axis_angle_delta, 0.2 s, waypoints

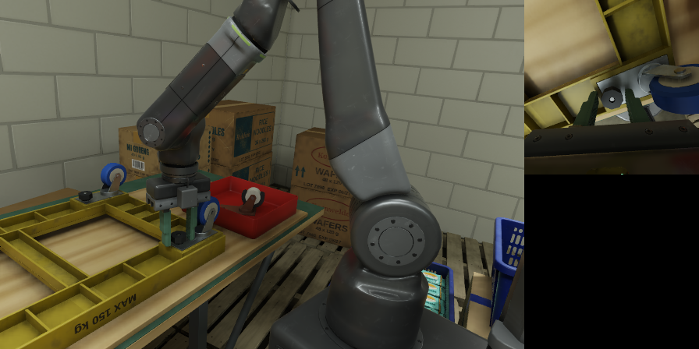R 407 146 79, 0 0 -100, -11 -99 0, 40. Base. Camera -125 479 413, 66 -69 -30, -70 -71 8

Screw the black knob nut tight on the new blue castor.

position: 0.1 0.0 0.0; rotation: 0.00 0.00 1.00 27.0
base: 0.0 0.0 0.0
